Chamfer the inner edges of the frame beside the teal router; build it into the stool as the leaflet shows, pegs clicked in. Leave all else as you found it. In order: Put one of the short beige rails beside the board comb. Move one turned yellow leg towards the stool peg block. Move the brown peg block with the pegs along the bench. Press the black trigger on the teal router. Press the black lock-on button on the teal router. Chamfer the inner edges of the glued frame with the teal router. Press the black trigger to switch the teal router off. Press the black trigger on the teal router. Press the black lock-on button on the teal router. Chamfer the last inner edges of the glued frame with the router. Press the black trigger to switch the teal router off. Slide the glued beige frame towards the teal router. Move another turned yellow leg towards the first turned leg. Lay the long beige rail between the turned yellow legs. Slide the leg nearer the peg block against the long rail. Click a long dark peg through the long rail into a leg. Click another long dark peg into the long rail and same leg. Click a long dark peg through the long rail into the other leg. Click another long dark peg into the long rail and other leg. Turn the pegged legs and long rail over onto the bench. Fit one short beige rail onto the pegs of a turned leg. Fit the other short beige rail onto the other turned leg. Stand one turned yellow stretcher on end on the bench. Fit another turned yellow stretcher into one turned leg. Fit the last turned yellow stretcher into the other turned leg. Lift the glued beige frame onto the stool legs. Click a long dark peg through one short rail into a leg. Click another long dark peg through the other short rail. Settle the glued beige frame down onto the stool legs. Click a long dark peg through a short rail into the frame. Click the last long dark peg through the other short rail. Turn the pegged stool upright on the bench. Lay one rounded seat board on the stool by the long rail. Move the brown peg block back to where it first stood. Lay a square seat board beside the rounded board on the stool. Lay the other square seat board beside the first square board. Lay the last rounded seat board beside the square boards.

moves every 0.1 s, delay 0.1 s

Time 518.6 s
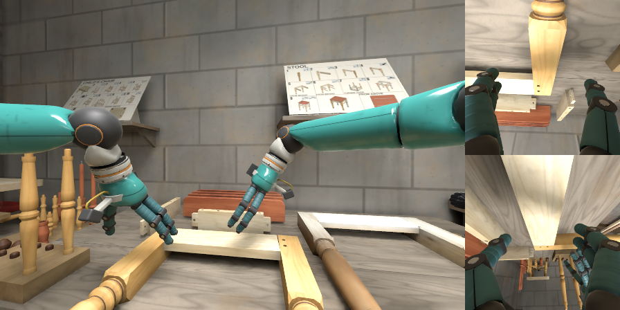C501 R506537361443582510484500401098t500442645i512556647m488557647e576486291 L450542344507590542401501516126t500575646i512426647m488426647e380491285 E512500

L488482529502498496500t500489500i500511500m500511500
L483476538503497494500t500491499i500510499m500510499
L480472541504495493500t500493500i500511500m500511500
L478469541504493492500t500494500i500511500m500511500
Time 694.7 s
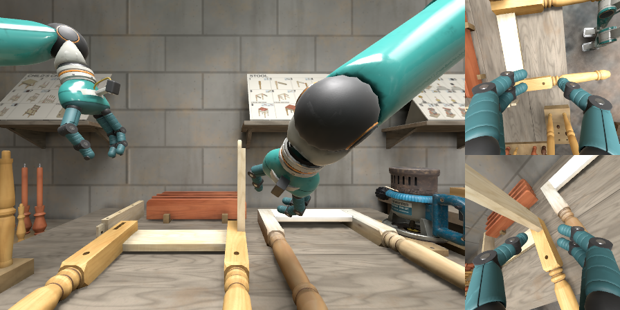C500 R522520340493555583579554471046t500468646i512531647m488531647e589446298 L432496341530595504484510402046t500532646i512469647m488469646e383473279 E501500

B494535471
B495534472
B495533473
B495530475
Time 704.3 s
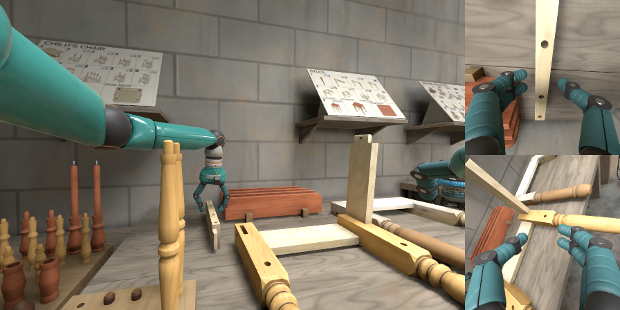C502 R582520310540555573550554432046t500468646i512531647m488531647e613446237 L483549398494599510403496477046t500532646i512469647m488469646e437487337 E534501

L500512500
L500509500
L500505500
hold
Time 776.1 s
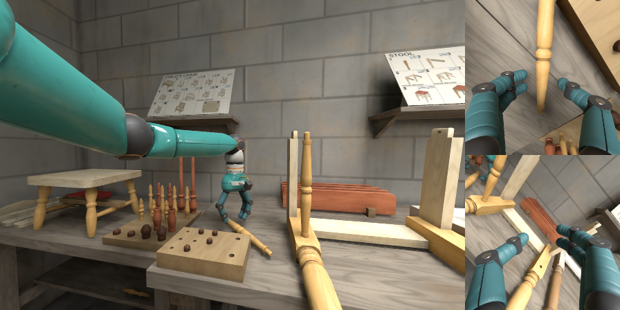C503 R597511302492512599566426514042t500470646i512529646m488529647e617517173 L503557387500600500414500449046t500532646i512469646m488469647e449494337 E534503

L500514500
L500512500
L500508500
L500504500
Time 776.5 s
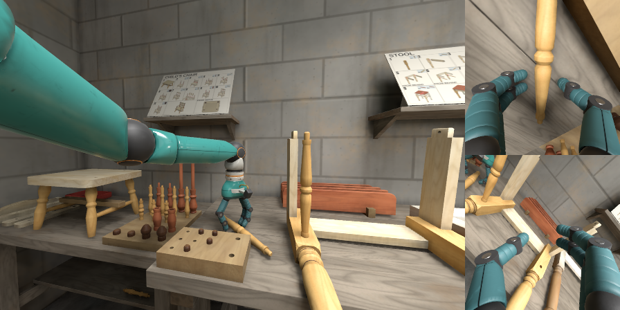C503 R597511302492512599566426514042t500470646i512529646m488529647e617517173 L503563387500600500414500449046t500532646i512469646m488469647e450497336 E534503

hold
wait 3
L499500501
hold
hold
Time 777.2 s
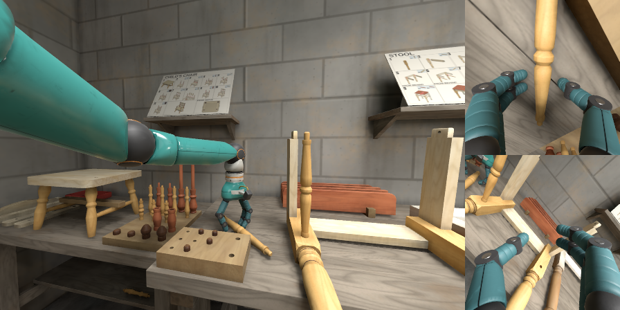C503 R597511302492512599566426514042t500470646i512529646m488529647e617517173 L503563388500600500414500449046t500532646i512469646m488469647e450497336 E534503

L500499500
hold
hold
Lt500495500i500504501m500506500
hold
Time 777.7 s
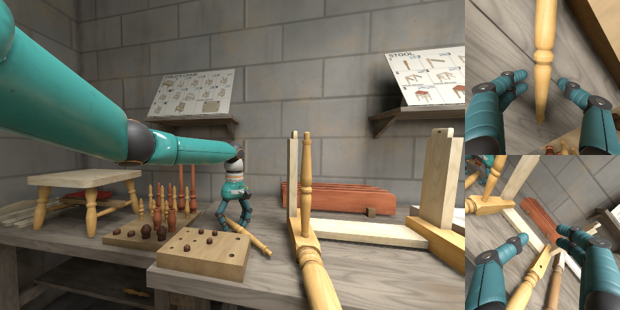C503 R597511302492512599566426514042t500470646i512529646m488529647e617517173 L503563388500600500414500449046t500532646i512469646m488469647e450497336 E534503

Lt500495500i500505500m500506500
Lt500495500i500506500m500506500
Lt500495500i500506500m500506500
Lt500495500i500506500m500506500
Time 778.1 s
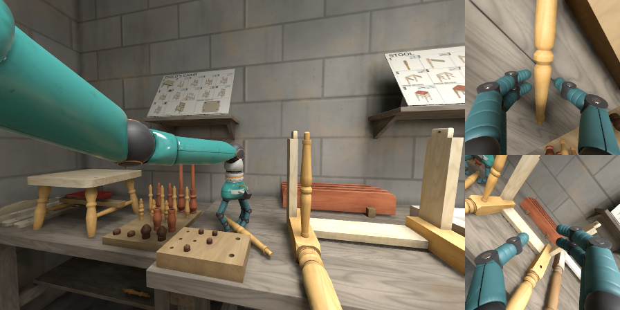C503 R597511302492512599566426514042t500470646i512529646m488529647e617517173 L503563388500600500414500449032t500525646i512475647m488476647e450497336 E534503

Lt500495500i500506500m500506500
Lt500495500i500506500m500506500
Lt500495500i500506500m500506500
Lt500499499i500502499m500501499
Lt500495498i500504498m500503498
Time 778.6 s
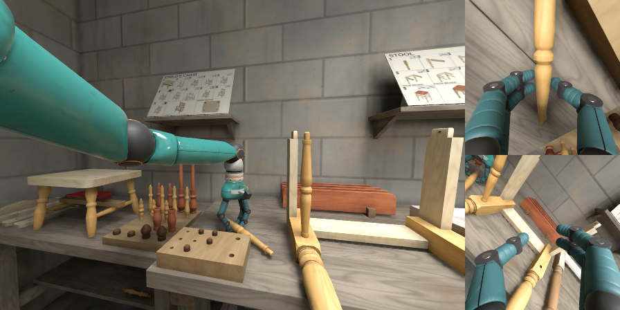C503 R597511302492512599566426514042t500470646i512529646m488529647e617517173 L503563388500600500414500449021t500520646i512481647m488483647e450497336 E534503

Lt500491496i500506497m500506497
Lt500489496i500508497m500508497
hold
hold
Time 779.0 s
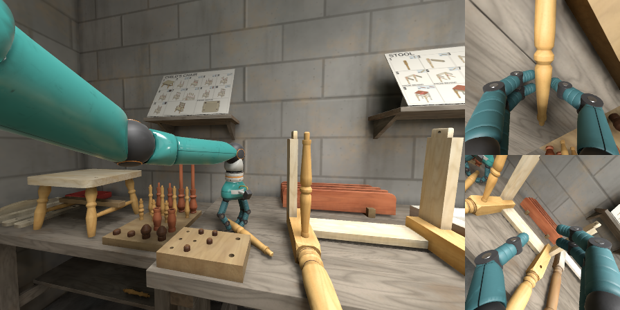C503 R597511302492512599566426514042t500470646i512529646m488529647e617517173 L503563388500600500414500449020t500519645i512482646m488483646e450497336 E534503

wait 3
L500495500
L500489500
L500482500
L500479500e496488503
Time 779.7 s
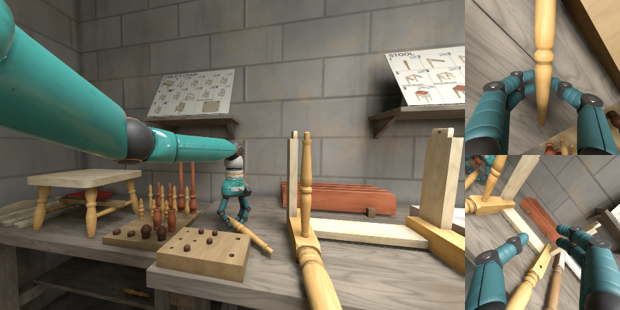C503 R597511302492512599566426514042t500470646i512529646m488529647e617517173 L503560387500600500414500449019t500519645i512482646m488483646e449496336 E534503

L500478500e496487503
L500480500
L500482500
L500487500
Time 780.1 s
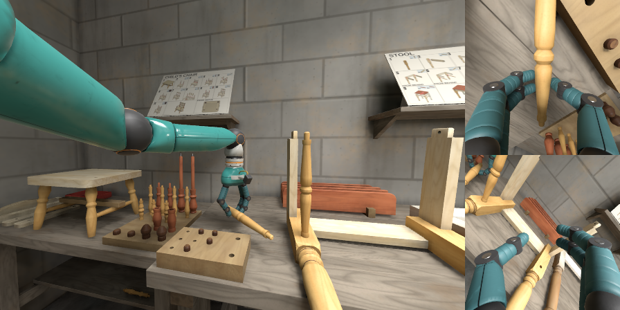C503 R597511302492512599566426514042t500470646i512529646m488529647e617517173 L503551388500600500414500449019t500519645i512482646m488483646e448491337 E534503

L500493500
hold
hold
L503486498502504498500
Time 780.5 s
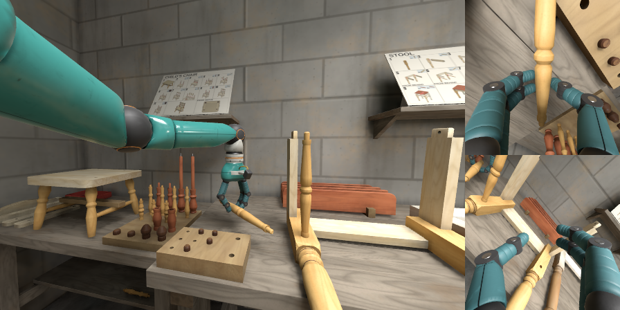C503 R597511302492512599566426514042t500470646i512529646m488529647e617517173 L503548387500600500414500449019t500519645i512482646m488483646e448490338 E534503

L507470496504508496500
L508456492507512496500
L509448489509515496500
L508444486510517496500
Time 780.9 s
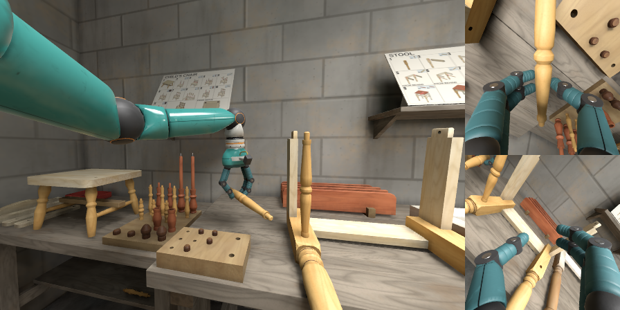C503 R597511302492512599566426514042t500470646i512529646m488529647e617517173 L506533385505600508408508462019t500519645i512482646m488484646e443486338 E534503

L506444484511518496500e481476499
L503446482513520498500e481475498
L501447480515521499500
L501449479516521500500
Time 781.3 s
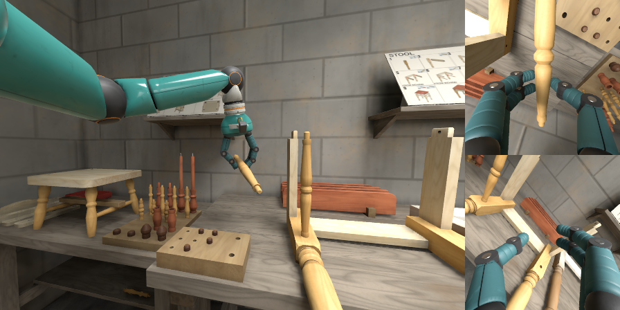C503 R597511302492512599566426514042t500470646i512529646m488529647e617517173 L509508378514596525402517493019t500519645i512482646m488484646e435475338 E534503

L501451480517522501500
L501457482518522503500
L503462484517521503500
L515468486511516498500
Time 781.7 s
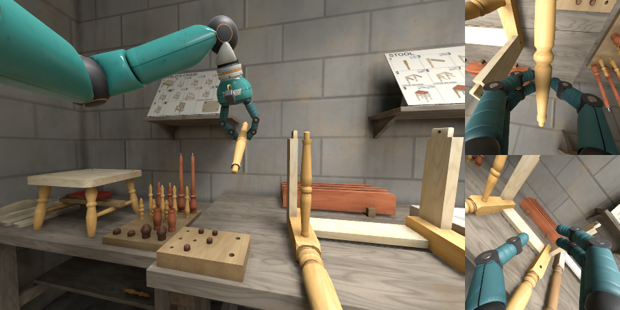C503 R597510302492512599566426514042t500470646i512529646m488529647e617517173 L509487370524587544405511530019t500519645i512482646m488484646e428467336 E534503

L529473487503510492500
L541478488494505487500
L548481488488502483500e528502507
L551482487486501482500
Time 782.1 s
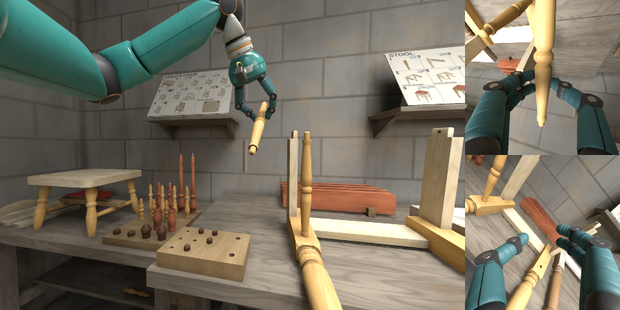C503 R597511302492512599566426514042t500470646i512529646m488529647e617517173 L524476364541582540412524542019t500519645i512482646m488483646e433465337 E534503

L550481485485501483500
L549482482484502483500
L548480481484502484500
L547480479483502485500
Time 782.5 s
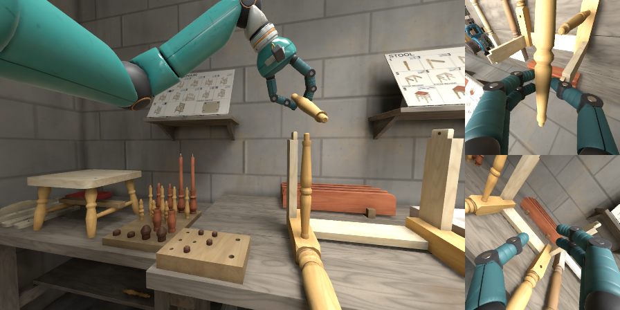C503 R597511302492512599566426514042t500470646i512529646m488529647e616518173 L546468356563575520424554534019t500519645i512482646m488483646e448468339 E534503

L548480477481502485500
L547481476480501486500
L546481475479501487500
L545483474478502488500
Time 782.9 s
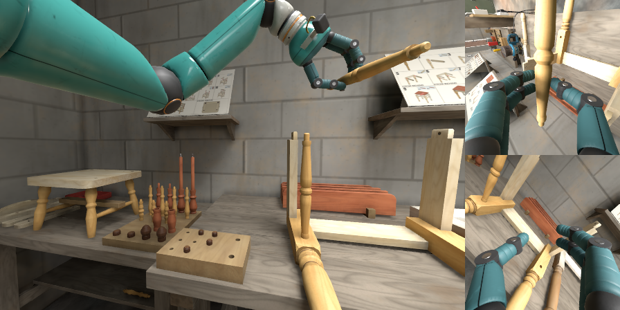C503 R597511302492512599566426514042t500470646i512529646m488529647e616518173 L568459345578563498438577516019t500519645i512482646m488483646e464470338 E534503

L546484473477502488500
L546486472475502489500
L546489471474501491500e534509488
L546493472473500492500e533511486
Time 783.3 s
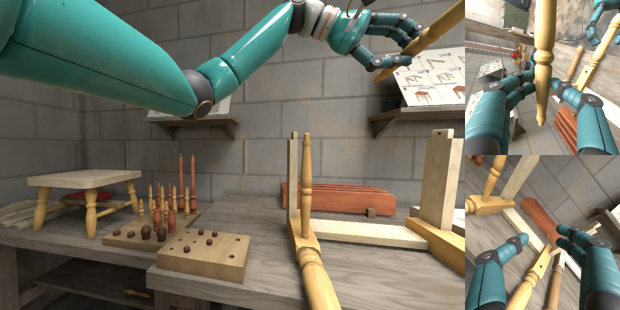C503 R597511302492512599566426514042t500470646i512529646m488529647e616518173 L589452332586544475452587486019t500519645i512482646m488483646e481474334 E534503

L545497474472500493500e533514483
L544502476472499494500
L543510478471498496500
L542518481471497497500
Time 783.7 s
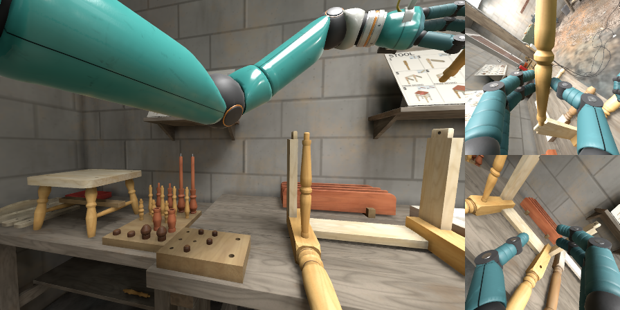C503 R597511302492512599566426514042t500470646i512529646m488529647e617517173 L609451321590522461460577450019t500519645i512482646m488483646e496479327 E534503

L540525485472495499500
L537533490472493500500
L534541494473491500500
L528548500477489500500
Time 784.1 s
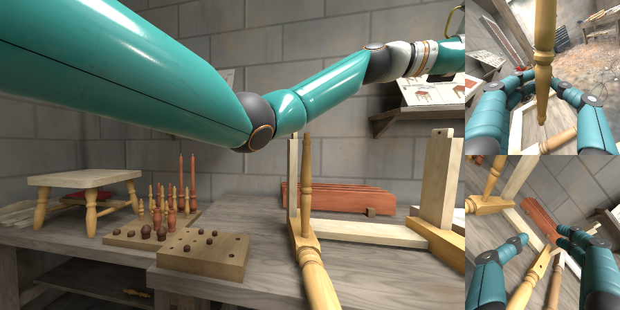C503 R597511302492512599566426514042t500470646i512529646m488529647e617518173 L626463315593504463466548419019t500519645i512482646m488483646e507490316 E534503

L522553505480488501500
L514554509483487502500e498532485
L508555512485486502500e493531488
L501555514488486501500
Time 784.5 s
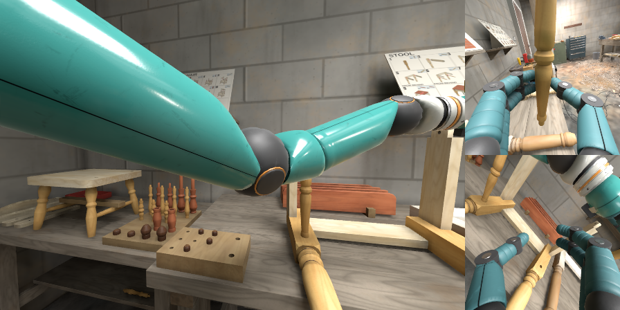C503 R597511302492512599566426514042t500470646i512529646m488529647e617517173 L635486318598497481482521404019t500519645i512482646m488483646e509504307 E534503

L496554516492486501500
L491554518494486502500
L488551518495486502500
L488542515497489502500
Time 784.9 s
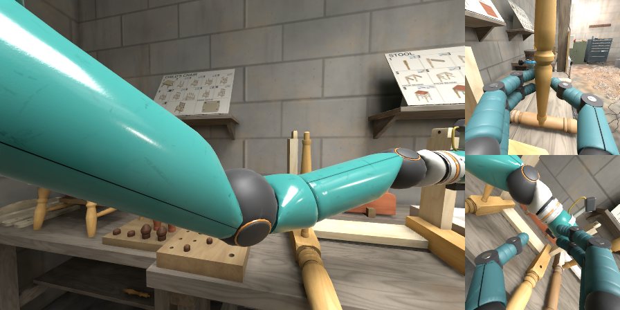C503 R597511302492512599566426514042t500470646i512529646m488529647e617517173 L632510326600498503503509400019t500519645i512482646m488483646e504517302 E534503

L491530511498492501500
L495516506499495501500
hold
L500500501
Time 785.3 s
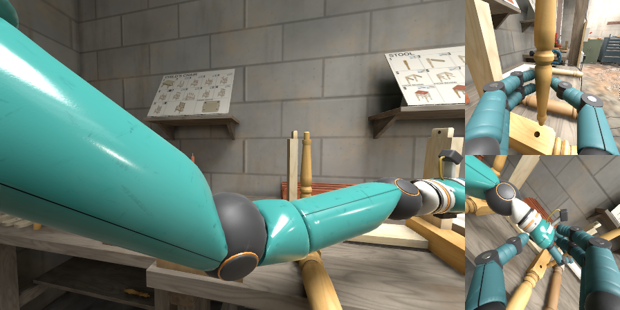C503 R597511302492512599566426514042t500470646i512529646m488529647e617517173 L629521330599499513513506401019t500519645i512482646m488483646e500524299 E534503

hold
hold
E498500
E484500
E456498
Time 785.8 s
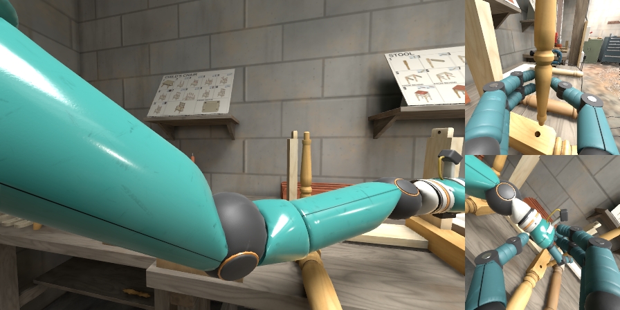C503 R597511303492512599566426514042t500470646i512529646m488529647e617517173 L629521330599499513513506401019t500519645i512482646m488483646e500524299 E534503

E422496
Lm500506499 E392494
E371494
E364493
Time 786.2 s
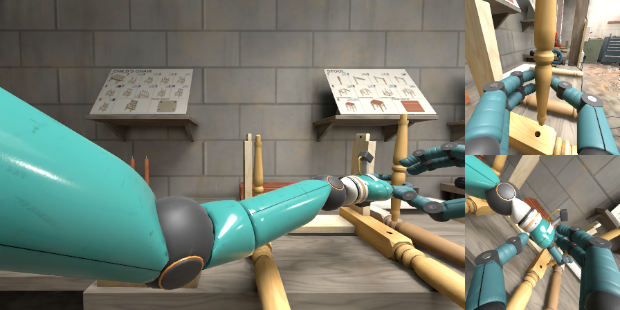C502 R572511326465512593560426532042t500470646i512529646m488529647e627518207 L595521362591499540540506409019t500519645i512482646m488483646e480525296 E518502

E371494
E390494
E421496
hold
